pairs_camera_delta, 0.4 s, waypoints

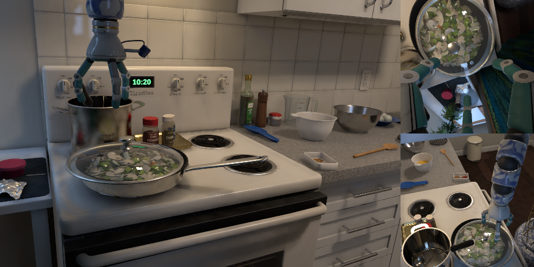R -226 -87 829, -5 96 27, -47 22 -86, 107, tips 0 -64 147, 52 30 147, -52 30 147. Camera 402, 5 -96 -28

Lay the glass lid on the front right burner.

position x=+21 y=+58 z=+57 rotation rx=+0.1 ry=+8.9 rz=+2.4 grip=-30 thumb thumb_x=+0 thumb_y=+12 thumb_z=+0 index index_x=-16 index_y=-10 index_z=+0 middle middle_x=+16 middle_y=-10 middle_z=+0
